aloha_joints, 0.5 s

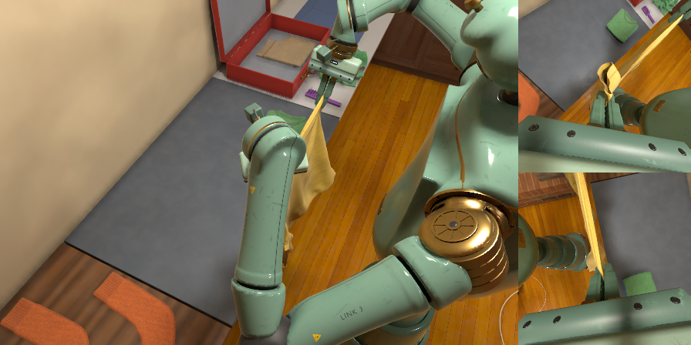R joints 93 51 -78 126 126 -95 14, 364 -128 1215, 9 33 -94, 100 0 10, 3. L joints 59 46 -28 130 138 -128 -118, 362 165 1262, 18 -47 -87, -83 -54 12, 3. Torso joints 469. Base. Camera 179 622 1862, 27 -57 -78, -90 -44 1
[1.028, 0.803, -0.487, 2.262, 2.415, -2.230, -2.051, 0.03, 1.622, 0.888, -1.368, 2.206, 2.195, -1.657, 0.242, 0.03, 0.469, 0.000, 0.000, 0.000]

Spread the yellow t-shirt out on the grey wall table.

[1.029, 0.802, -0.488, 2.258, 2.416, -2.232, -2.053, 0.05, 1.622, 0.887, -1.368, 2.203, 2.196, -1.657, 0.240, 0.05, 0.469, -0.003, 0.000, -0.001]
